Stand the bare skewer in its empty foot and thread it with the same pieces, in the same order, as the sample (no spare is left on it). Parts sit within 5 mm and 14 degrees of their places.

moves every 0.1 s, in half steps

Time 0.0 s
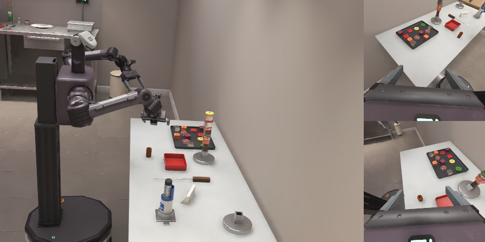C522 R486682703507564577600500491110e408649622 L446683839557567453436500423110e329650868

R498498500 L498498500
R498494500 L498496500
R496486498e500486500 L498486500e502486502
R496474498e500472500 L498472498e502472502
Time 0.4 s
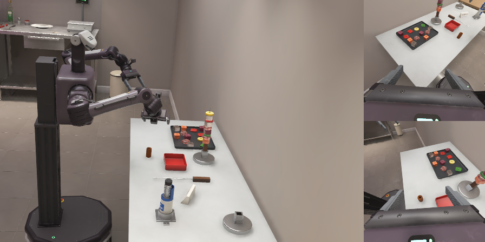C522 R486680703507564577600500491110e408647622 L446681839557567453436500423110e329649868

R498462500e500460500 L498460498e502462502
R498452500e500454502 L496452500e504464502
R498454498e500456502 L498454500e504466504
R498458498e500460500 L498460500e504466504
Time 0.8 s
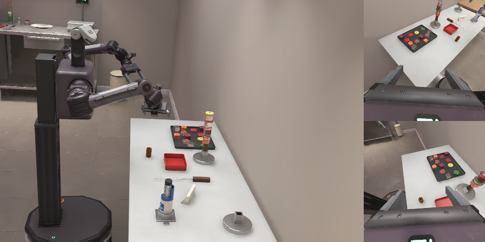C522 R486670703507564577600500491110e408639623 L446671839557567453436500423110e330641868

R498464500e500462500 L498466500e502464502
R496466500e500464500 L498466500e502464502
R496464498e500462500 L498462500e502462502
R498460498e500458500 L498460500e502462502
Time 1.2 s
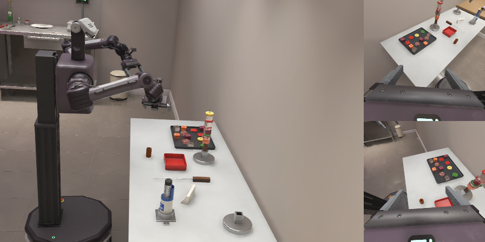C522 R486663703507564577600500491110e408631622 L446664839557567453436500423110e330633868

R498462500e500458500 L498462498e502462502
R498462500e500460500 L498462498e502462502
R496462500e500462500 L498462500e502464502
R496464498e500464500 L498466500e502466502
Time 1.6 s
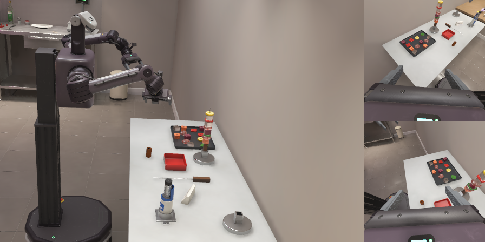C522 R486654703507564577600500491110e408622623 L446655839557567453436500423110e330624868

R498464498e502462500 L498466500e502466502
R498464500e502460500 L496464500e502464502
R496464500e500458500 L498462500e502460502
R496468500e500462500 L498468498e500460500
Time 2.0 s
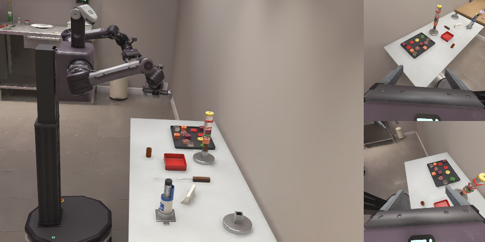C522 R486647703507564577600500491110e408614622 L446648839557567453436500423110e330616868

R498478498e502474500 L498480498e500470500
Re502488500
L498498500
hold
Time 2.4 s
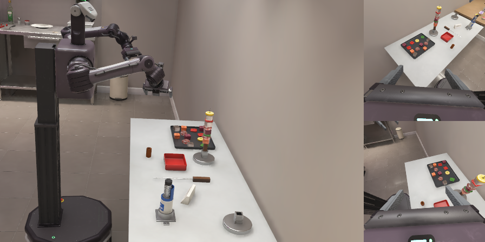C522 R486645703507564577600500491110e408611622 L446646839557567453436500423110e329612868

hold
hold
B500497505
B501489517
B503479532
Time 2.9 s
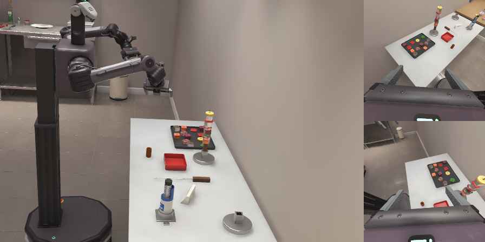C522 R487644704505564577600500493110e411611622 L444646840558567454438500422110e327612866

B504469546
B505462557
B506457565
B507454570
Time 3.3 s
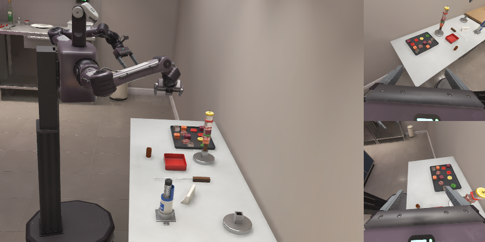C522 R496644709494564577600500507110e437611617 L435645837564567462449500414110e314612844

B507454571
B507456568
B507460562
B506465553
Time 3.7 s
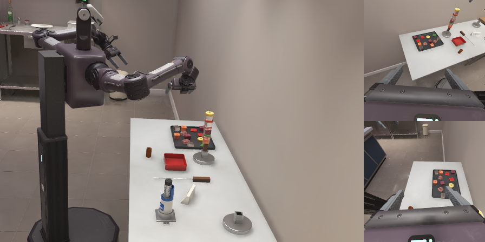C522 R510645721476564573595500531110e470611617 L420645831571567479471500404110e302612813

B504473541
B502482528
B500492513
hold
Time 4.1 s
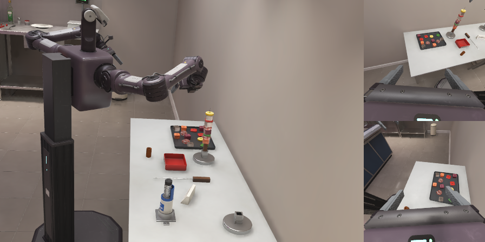C522 R515645726470564571592500539110e484611619 L416645828573567485480500402110e299612799

hold
hold
hold
hold
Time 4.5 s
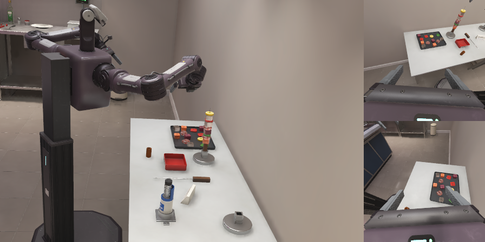C522 R514644727470564571592500539110e483611619 L415646829573567485479500402110e299612799

hold
hold
hold
E499500
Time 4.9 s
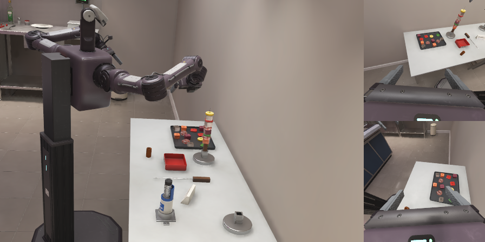C522 R515644726470564571592500539110e483611619 L415645828573567485479500402110e299612799

E486499
E460498
E434498
E424497
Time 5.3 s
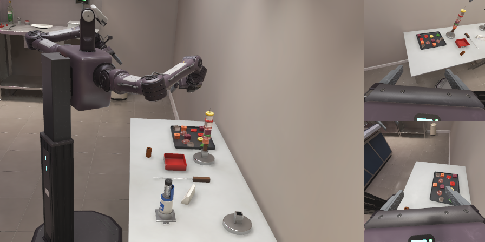C522 R515644726470564571592500539110e483611619 L415645828573567485479500402110e299612799

E438498
hold
hold
hold
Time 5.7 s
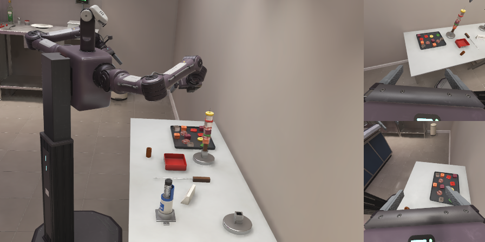C522 R515644726470564571592500539110e483611619 L415645828573567485479500402110e299612799

hold
hold
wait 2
R505510484500512500460
R509524472502524500460e510644500
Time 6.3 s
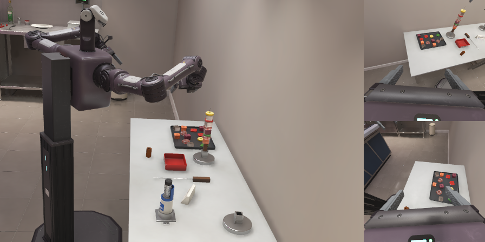C522 R515645726471564571593500538110e484616618 L415645828573567485479500402110e299612799

R508534464502532500460e499674512
R512542455500538500500e468634500
R515548447500544500460e441594483
R517554441500550502461e423580476
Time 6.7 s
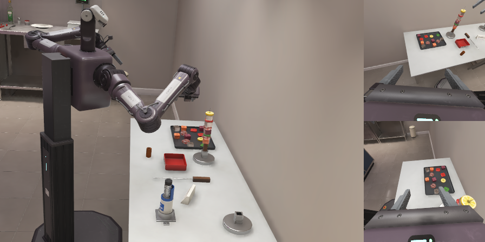C522 R518654716494562578600500508070e477648618 L415645828573567485479500402110e299612799

R519560433498554504500e411568474
R521564431498556504500e401548471
R523564431498556504500e394528467
R521566431498556504500e396508467
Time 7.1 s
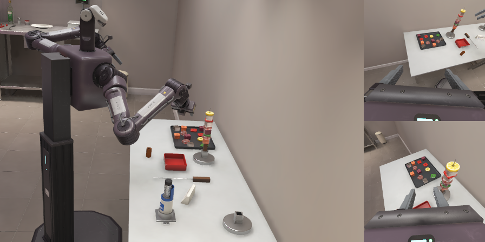C522 R523668701524563573594503466043e456659612 L415645828573567485479500402110e299612799

R520568429498556504500e401512481
R520568427496556506500e412526498
R520570427496556506500e423536516
R520574427496556506500e431540525
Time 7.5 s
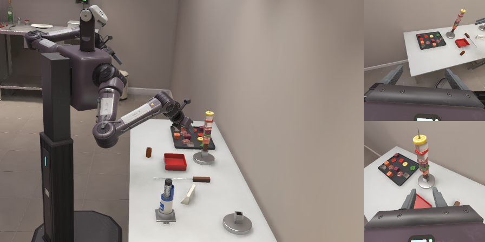C522 R528684685550567556571505430043e436664611 L415645828573567485479500402110e299612799

R520578427496556506500
R520580427494556506500
R522582429492554506500
R521586431492550506500
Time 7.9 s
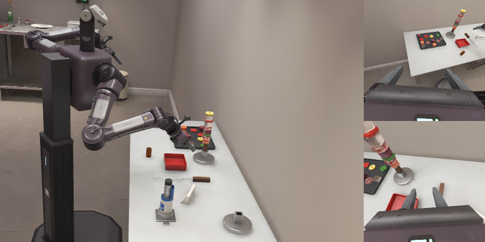C522 R533701670565571528536504407043e424671616 L415645828573567485479500402110e299612800

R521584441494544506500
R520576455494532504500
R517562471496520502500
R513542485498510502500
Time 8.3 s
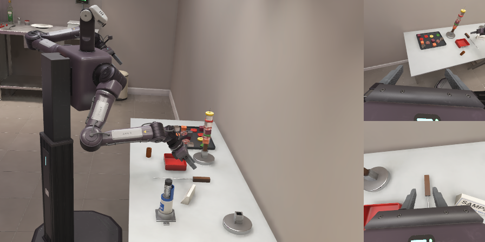C522 R537717660566574509513501401043e421675620 L415645828573567485479500402110e299612800

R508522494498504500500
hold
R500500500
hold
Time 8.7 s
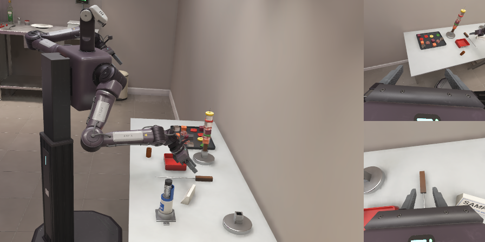C522 R539721659567574506509500400043e422675621 L415645828573567485479500402110e299612799

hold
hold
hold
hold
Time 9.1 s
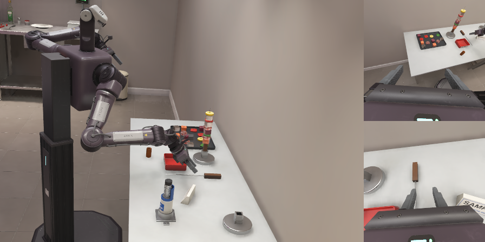C522 R539721659567574506509500400043e422675621 L415645828573567485479500402110e299612800

hold
R500498500
R512496509
R527494519
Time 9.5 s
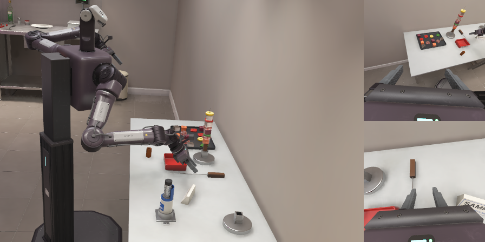C522 R539721660567574506509500400043e423676621 L415645828573567485479500402110e299612800

R542490532500502500500e553520515
R552488541e565524521
R552486541
R546488536
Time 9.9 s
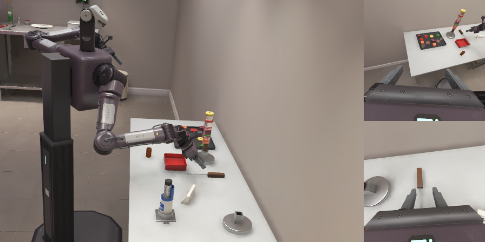C522 R549719667567574505508500400043e436680624 L415646828573567485479500402110e299612800

R531490524
R515494513
hold
hold
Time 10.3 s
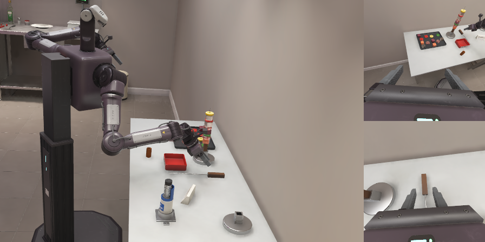C522 R555718672567574505508500400043e443681626 L415645828573567485479500402110e299612799

hold
R500500500
R502502500
R510514500
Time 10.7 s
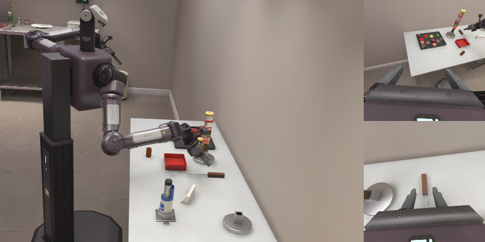C522 R556718672567574506509500400043e443681626 L415645828573567485479500402110e299612799

R520530501
R526544499e518500503
R526550499
R520546501502500498500
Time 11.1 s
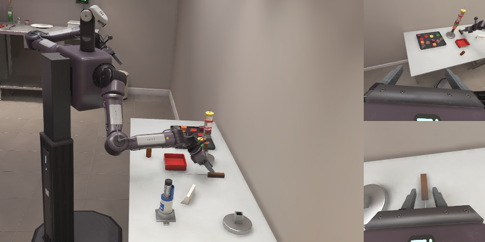C522 R562728673567574506509500400043e447680627 L415645828573567485479500402110e299612799

R510540500
R504532500
R502522498
R500510500
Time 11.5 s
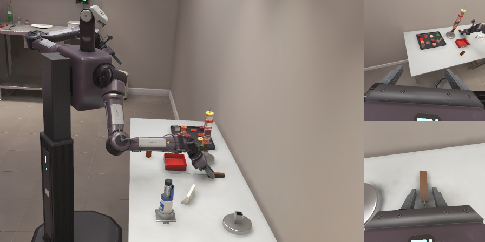C522 R563735673567574506509500400043e448680627 L415645828573567485479500402110e299612799

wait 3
R498500498
R498500498500500500460
R498500498500500500460
R498498498500500500460
hold
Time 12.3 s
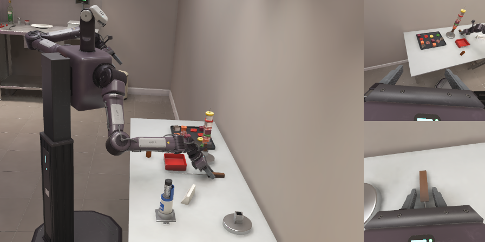C522 R563735673567574506509500400034e448680627 L415645828573567485479500402110e299612799

R500498500500500500466
hold
R498496500
R498482498500502500500
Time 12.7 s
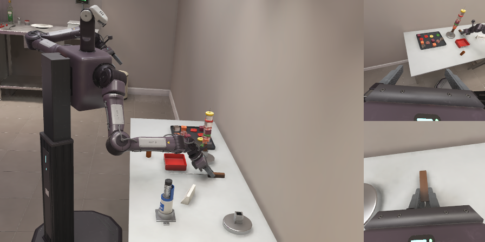C522 R563735673567574506509500400019e449680627 L415645828573567485479500402110e299612799

R498462494504506500500e494506506
R499436486512516499500e483514513
R497418476520528499500e479522523
R496416466526538497500e478528535
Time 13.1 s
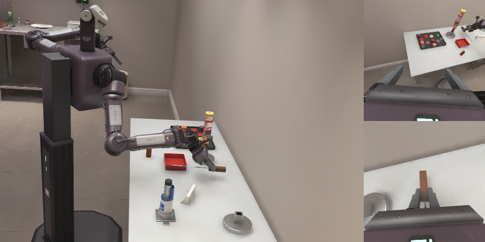C522 R563722670568573504497509400019e445683630 L415645828573567485479500402110e299612799

R498426458532546496500e478534543
R500440454534548494500e482532547
R500450452536548494500
R500456450536546494500
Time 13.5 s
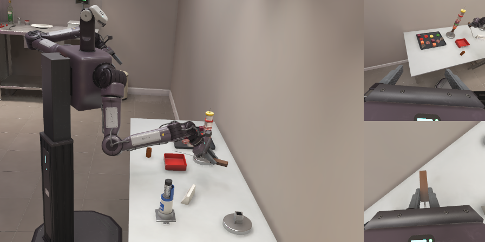C522 R562709661571570498464534413019e441690640 L415645828573567485479500402110e299612799

R500460450536546492500
R502462450536546492500
R503466446536546492500
R505470446537546490500
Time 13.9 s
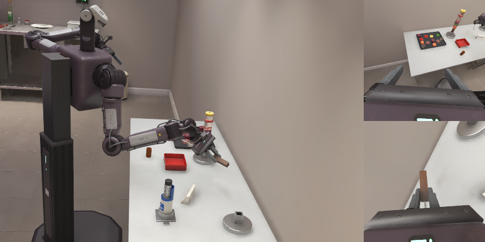C522 R563701649573568492441558444019e441694651 L415645828573567485479500402110e299612799

R505474444537544490500e510510541
R505476444537544490500e516508543
R505478442537544488500e518506539
R507480440539544488500e522504531
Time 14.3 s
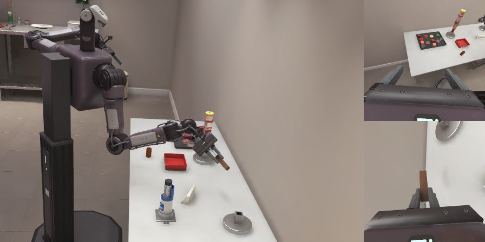C522 R564696637575565486434574485019e444696661 L415646828573567485479500402110e299612799

R507484440539542488500e527500527
R509486438539542488500e531496528
R509486436539542488500
R509488436541542488500
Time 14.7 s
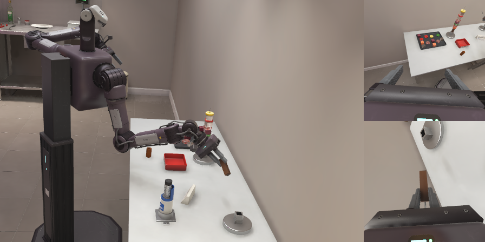C522 R566693626576563482441577523019e452696668 L415645828573567485479500402110e299612799

R511492434541542486500
R513494433541540486500
R511496430541540488500
R513498431543540488500
